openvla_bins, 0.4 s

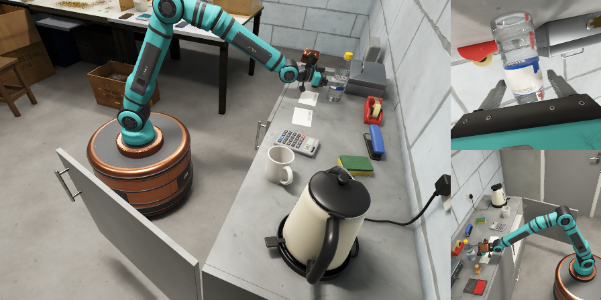R 497 -312 1138, 99 16 1, 9 -66 74, 86. Camera 1436, 3 -74 -67

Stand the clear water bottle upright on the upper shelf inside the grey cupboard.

141 131 128 128 128 128 199
